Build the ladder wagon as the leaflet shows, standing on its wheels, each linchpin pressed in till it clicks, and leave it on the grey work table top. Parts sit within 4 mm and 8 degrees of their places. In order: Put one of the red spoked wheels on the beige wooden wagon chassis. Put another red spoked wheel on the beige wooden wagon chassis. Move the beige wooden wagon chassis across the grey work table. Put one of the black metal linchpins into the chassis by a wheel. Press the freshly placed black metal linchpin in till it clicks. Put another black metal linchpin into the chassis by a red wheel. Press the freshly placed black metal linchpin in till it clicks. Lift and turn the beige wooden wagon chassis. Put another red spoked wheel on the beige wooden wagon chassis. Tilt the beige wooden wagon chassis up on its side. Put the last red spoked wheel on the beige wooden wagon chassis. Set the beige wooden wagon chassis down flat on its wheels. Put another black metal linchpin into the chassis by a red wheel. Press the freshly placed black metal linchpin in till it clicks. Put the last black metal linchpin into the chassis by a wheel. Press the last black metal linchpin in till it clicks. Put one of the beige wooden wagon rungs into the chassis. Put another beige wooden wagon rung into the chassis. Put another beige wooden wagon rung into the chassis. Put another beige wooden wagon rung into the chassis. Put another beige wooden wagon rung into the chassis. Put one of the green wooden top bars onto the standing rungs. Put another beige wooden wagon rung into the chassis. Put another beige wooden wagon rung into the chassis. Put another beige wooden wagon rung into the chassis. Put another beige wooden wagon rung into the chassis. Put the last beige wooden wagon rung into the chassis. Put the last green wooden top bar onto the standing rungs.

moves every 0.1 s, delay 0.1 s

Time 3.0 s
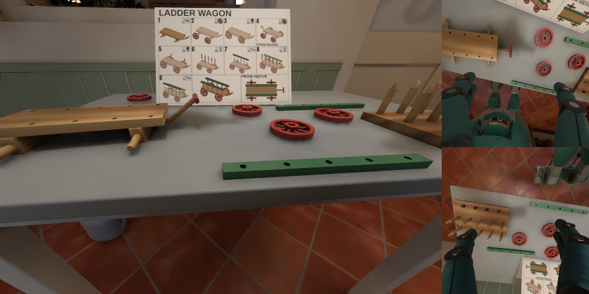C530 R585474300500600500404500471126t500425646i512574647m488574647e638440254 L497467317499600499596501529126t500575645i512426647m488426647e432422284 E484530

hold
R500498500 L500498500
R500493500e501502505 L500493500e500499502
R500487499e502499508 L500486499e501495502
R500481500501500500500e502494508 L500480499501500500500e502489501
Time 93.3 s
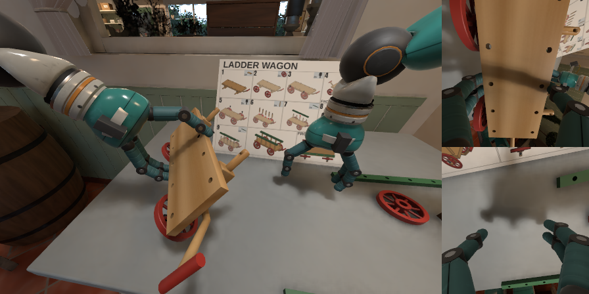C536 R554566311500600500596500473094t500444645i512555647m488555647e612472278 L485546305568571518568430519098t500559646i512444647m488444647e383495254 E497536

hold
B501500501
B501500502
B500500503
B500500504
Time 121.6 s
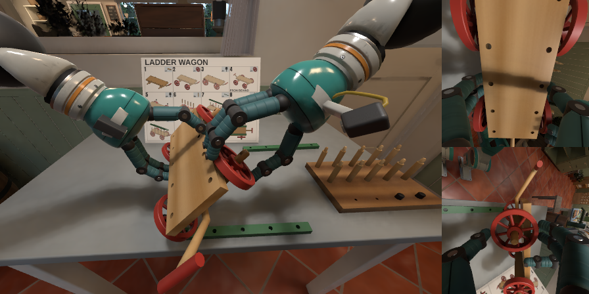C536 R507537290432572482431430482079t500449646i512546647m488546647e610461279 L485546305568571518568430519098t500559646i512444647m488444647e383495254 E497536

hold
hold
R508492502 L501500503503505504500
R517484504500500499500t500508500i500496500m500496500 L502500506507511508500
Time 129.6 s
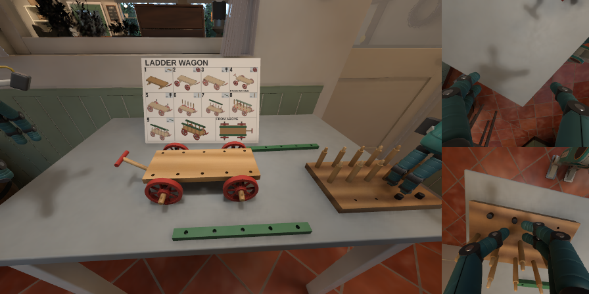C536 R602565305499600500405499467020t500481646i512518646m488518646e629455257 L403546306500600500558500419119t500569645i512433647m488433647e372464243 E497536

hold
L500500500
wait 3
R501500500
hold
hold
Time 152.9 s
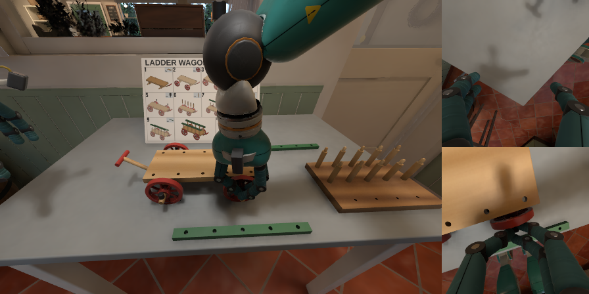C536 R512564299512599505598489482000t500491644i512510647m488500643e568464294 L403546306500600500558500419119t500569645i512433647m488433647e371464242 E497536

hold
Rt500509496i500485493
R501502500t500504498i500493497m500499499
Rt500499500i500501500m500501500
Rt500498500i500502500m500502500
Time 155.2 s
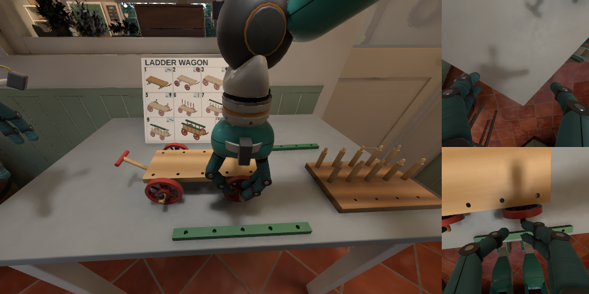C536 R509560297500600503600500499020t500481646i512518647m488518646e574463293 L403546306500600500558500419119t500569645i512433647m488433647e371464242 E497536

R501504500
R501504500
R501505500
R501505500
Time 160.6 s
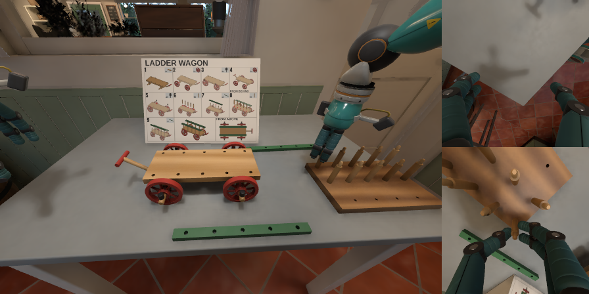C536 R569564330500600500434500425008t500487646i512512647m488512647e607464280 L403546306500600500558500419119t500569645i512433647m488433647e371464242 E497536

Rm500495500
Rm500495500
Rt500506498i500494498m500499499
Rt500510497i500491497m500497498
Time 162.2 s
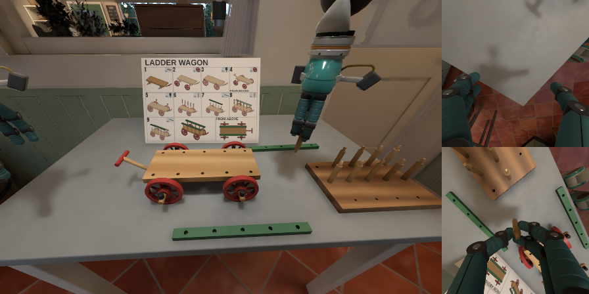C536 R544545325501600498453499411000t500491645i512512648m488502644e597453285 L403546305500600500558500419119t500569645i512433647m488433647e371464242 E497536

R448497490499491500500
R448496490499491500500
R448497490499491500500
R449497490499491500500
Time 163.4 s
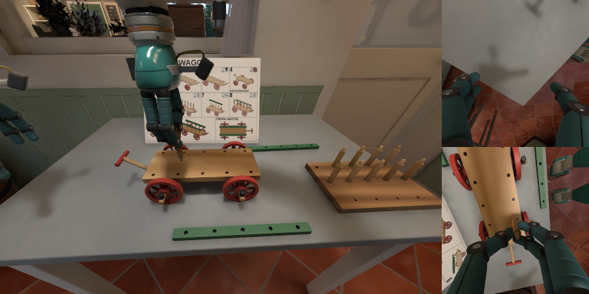C536 R476540311504600494494494400000t500491645i512512648m488502644e542459292 L403546306500600500558500419119t500569645i512433647m488433647e371464242 E497536

R469513494499492500500
R486519497500494500500
R496514500500496501500
R499505500
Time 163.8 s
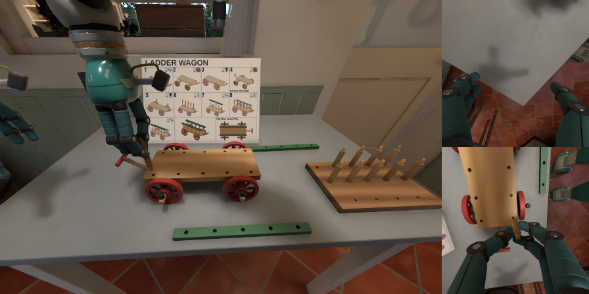C536 R462546308505600493505493400000t500491645i512512648m488502644e527467286 L403546306500600500558500419119t500569645i512433647m488433647e371464242 E497536

hold
hold
hold
R501502501
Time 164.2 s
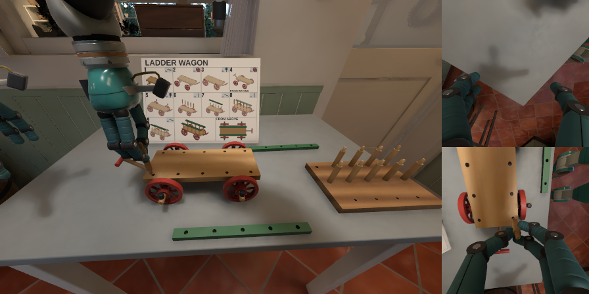C536 R462547308504600493507493401000t500491645i512512648m488502644e527468286 L403546306500600500558500419119t500569645i512433647m488433647e371464242 E497536

R501503502500501500500
R501504501
R500505501
R500505501
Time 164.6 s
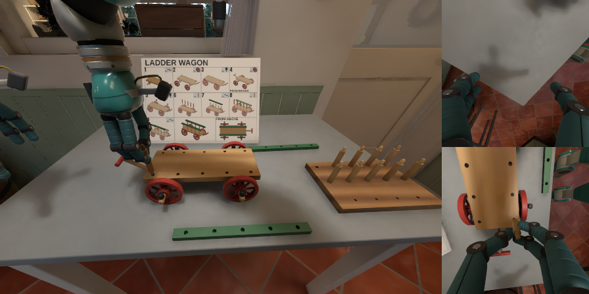C536 R462548308504600493506493400000t500491645i512512648m488502644e527468286 L403546306500600500558500419119t500569645i512433647m488433647e371464242 E497536

R500504500
R500504500t500507497i500486494
R500505500
R500505500
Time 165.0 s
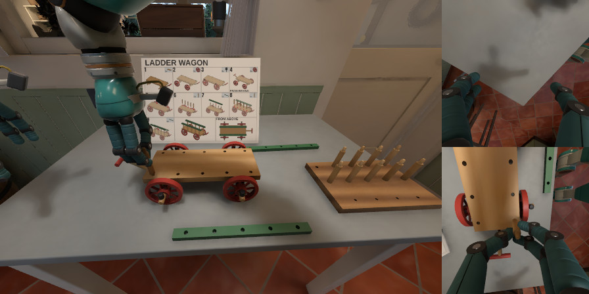C536 R462550308504600493506493400000t500491645i512512648m488502644e527470286 L403546306500600500558500419119t500569645i512433647m488433647e371464242 E497536

R500505500
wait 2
Rt500506498i500489496
R500500500t500502499i500496499
Rt500499500i500501500m500501500
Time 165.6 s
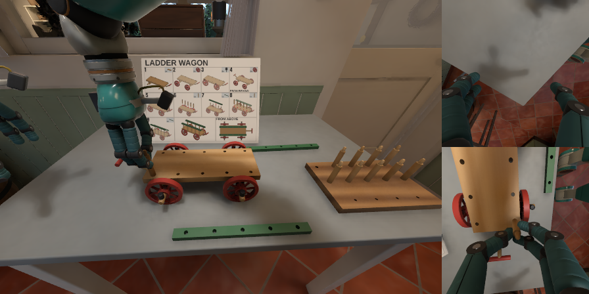C536 R462552308504600493506493400000t500491645i512512648m488502644e526471286 L403546306500600500558500419119t500569645i512433647m488433647e371464242 E497536

Rt500498500i500502500m500502500
Rt500497500i500503500m500504501
Rt500496500i500504500m500505501
Rt500493500i500505499m500510501
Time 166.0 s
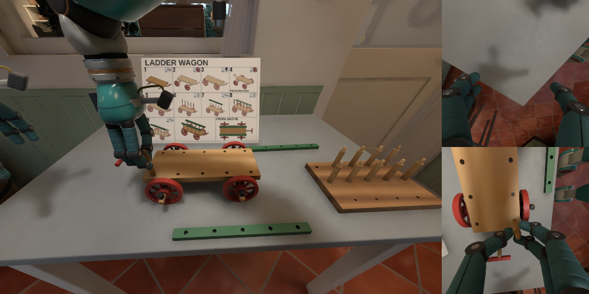C536 R462552308504600493506493400003t500488646i512514648m488504644e526471286 L403546306500600500558500419119t500569645i512433647m488433647e371464242 E497536

Rt500495500i500502499m500510502
Rm500508502
R500498500
R500488500m500503501
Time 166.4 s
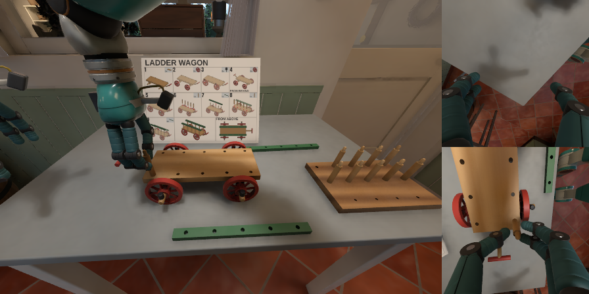C536 R462552308504600493506493400016t500482646i512517647m488514646e526471286 L403546306500600500558500419119t500569645i512433647m488433647e371464242 E497536

R500477500m500502500
R504469500501501500500
R511467500
R528478501500502500500
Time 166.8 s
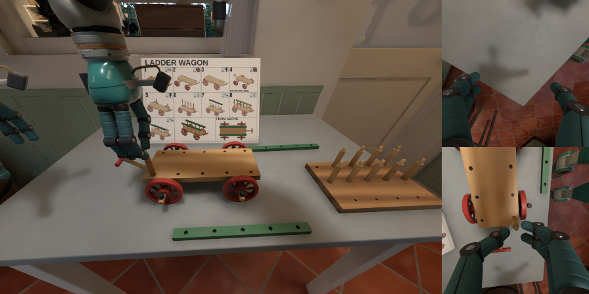C536 R463543308504600494506493400018t500482646i512517647m488517647e529465287 L403546306500600500558500419119t500569645i512433647m488433647e371464242 E497536

R544493502500504500500
R552502503501504500500
R554504503501503500500e551487508
R553504503500503500500
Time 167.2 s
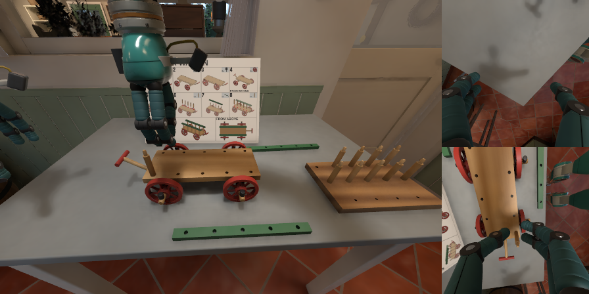C536 R480538309504600495501495400018t500482646i512517647m488517646e547457292 L403546306500600500558500419119t500569645i512433647m488433647e371464242 E497536

R552504503500503500500
R553504503501503500500
R553504503501503500500
R553504503501503500500
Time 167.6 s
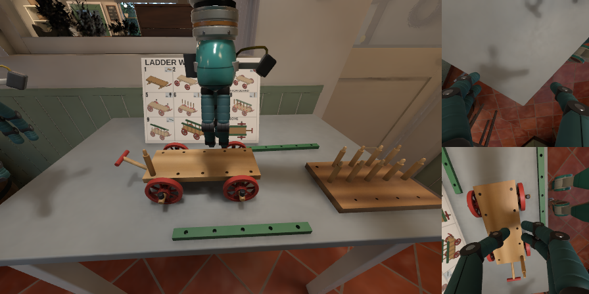C536 R503539311503600496496497400018t500482646i512517647m488517646e569453293 L403546306500600500558500419119t500569645i512433647m488433647e371464242 E497536

R552504503500503500500
R552504503500503500500
R553505503501503500500e541495483
R553505503501504500500
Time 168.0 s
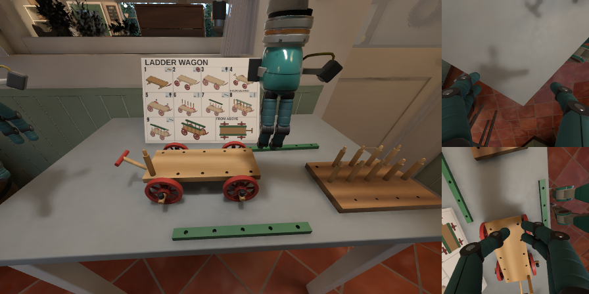C536 R526541313502600497492497400018t500482646i512517647m488517646e589452288 L403546306500600500558500419119t500569645i512433647m488433647e371464242 E497536

R553504503501503500500
R553505503501503500500
R552504503501503500500
R551508503501503500500
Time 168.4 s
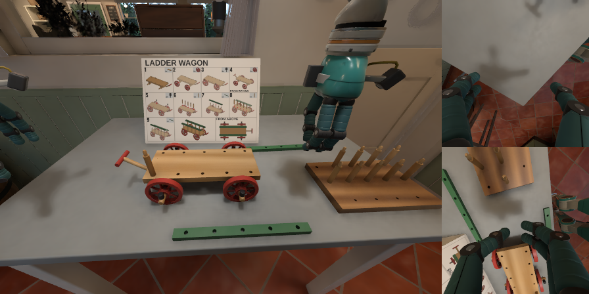C536 R550543314501600499487499401018t500482646i512517647m488517646e607451279 L403546306500600500558500419119t500569645i512433647m488433647e371464242 E497536

R545513503501503500500
R529518502501503500500e511505491
R513520501
R503513500500501500500
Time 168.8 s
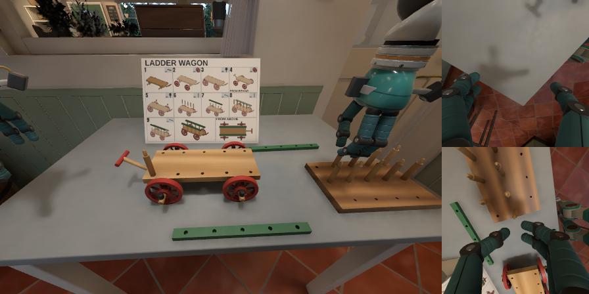C536 R568549315500600500482500402018t500482646i512517647m488517646e617453271 L403546306500600500558500419119t500569645i512433647m488433647e371464242 E497536

R501505500
hold
hold
R500508500
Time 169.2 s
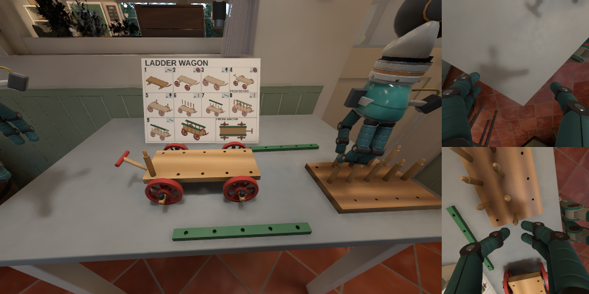C536 R569552315500600500481500402018t500482646i512517647m488517646e617454272 L403546306500600500558500419119t500569645i512433647m488433647e371464242 E497536

R500516501
R500519501500501500500
R500519500
R500517500
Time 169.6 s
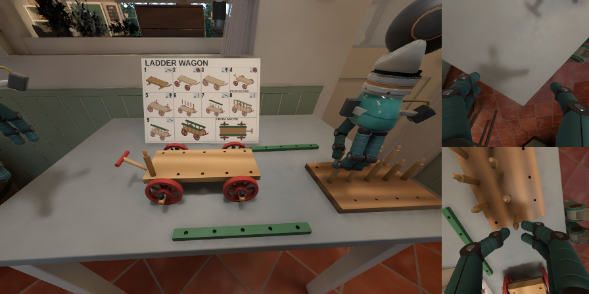C536 R569558316500600500481500402018t500482646i512517647m488517646e616458273 L403546306500600500558500419119t500569645i512433647m488433647e371464242 E497536

R500515500t500505500i500495500m500496500
R500510500i500494500m500495500
Rt500505500i500494500
Rt500505500i500494500m500495500
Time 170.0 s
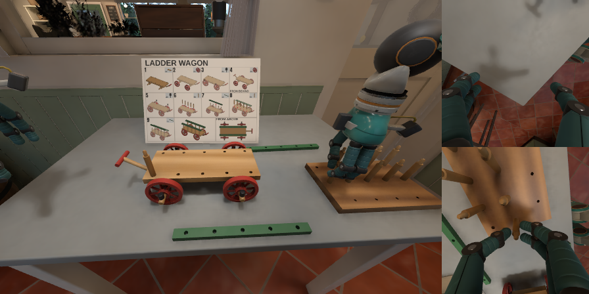C536 R569564316500600500480500402010t500486646i512513647m488514647e615461275 L403546306500600500558500419119t500569645i512433647m488433647e371464242 E497536

Rt500505500i500494499m500495500
Rt500500499i500499499m500495500
Rt500499499m500495500
Rt500503499i500497499m500499500
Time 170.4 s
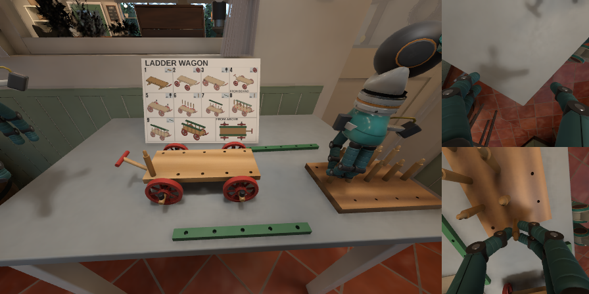C536 R569564316500600500480500402005t500488646i512512648m488509647e615461275 L403546306500600500558500419119t500569645i512433647m488433647e371464242 E497536

Rt500507498i500494498m500498499
Rt500510496i500491497m500496497
Rt500511496i500489496m500495497
R500499500
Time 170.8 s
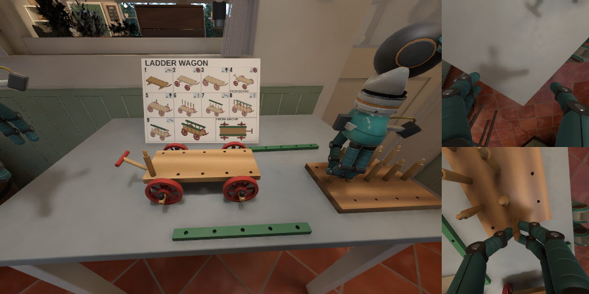C536 R569564316500600500480500402001t500490645i512512647m488505646e615461275 L403546306500600500558500419119t500569645i512433647m488433647e371464242 E497536

R500489500500499500500t500508497
R497478500500498500500
R488469499500496499500i500488495
R477467498499494499500e491481505
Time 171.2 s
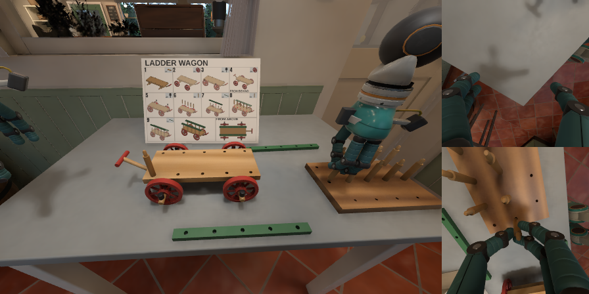C536 R569560316500600500482500402000t500491645i512512648m488503644e615459274 L403546306500600500558500419119t500569645i512433647m488433647e371464242 E497536

R465475498498493499500
R455487497498493499500
R450493497499493499500
R449494497499493500500
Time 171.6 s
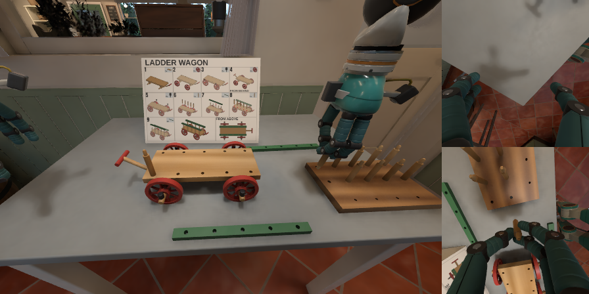C536 R555549314502600499492499400000t500491645i512512648m488503644e608453278 L403546306500600500558500419119t500569645i512433647m488433647e371464242 E497536

R450494497499493500500
R450494497499493500500e461499518
R450495497499493500500
R450495496499493500500
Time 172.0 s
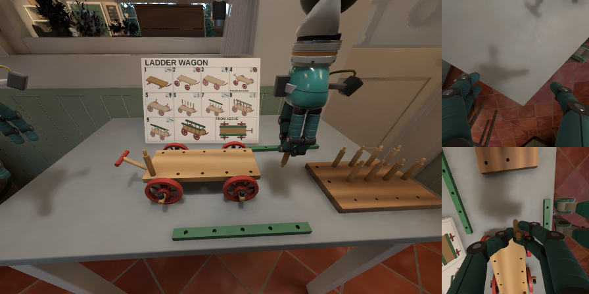C536 R533546313503600498503498400000t500491645i512512648m488503644e593454287 L403546306500600500558500419119t500569645i512433647m488433647e371464242 E497536

R450495496499494500500
R450494497499494500500
R450494497499493499500
R450494497500493499500
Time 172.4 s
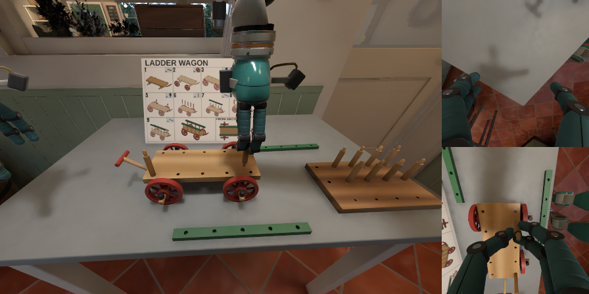C536 R510544311504600496512496401000t500491645i512512648m488503644e574455292 L403546306500600500558500419119t500569645i512433647m488433647e371464242 E497536

R450494496500493500500
R451495496499493500500
R453500497499493500500
R458505498500493500500
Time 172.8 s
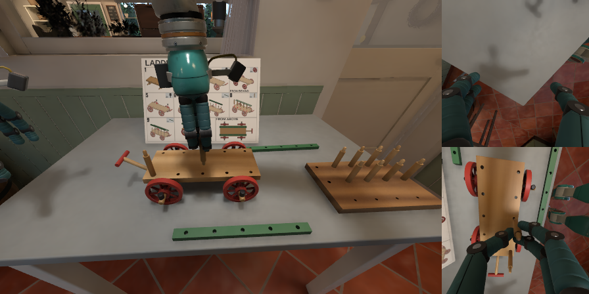C536 R488541309506600495523494403000t500491645i512512648m488503644e554458293 L403546306500600500558500419119t500569645i512433647m488433647e371464242 E497536

R473513498500494500500
R487518499500496500500
R496513500500498500500t500507497i500487495
R500504500
